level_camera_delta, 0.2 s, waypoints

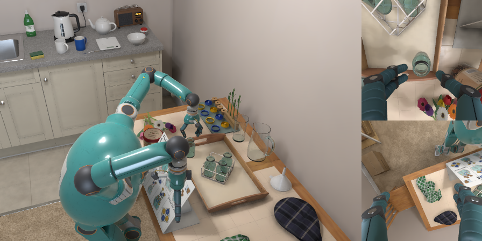R 9 949 832, 0 100 0, -7 0 100, 126, tips 0 -75 146, 12 74 147, -12 74 147. L 91 1285 1611, 0 100 0, -94 0 -35, 57, tips 0 37 146, 12 -36 146, -12 -36 146. Base. Camera 1454, 1 59 80, 100 -2 0

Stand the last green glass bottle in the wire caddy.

R500500500 L496500506500500500501t500500500i500500500m500500500 B500500500
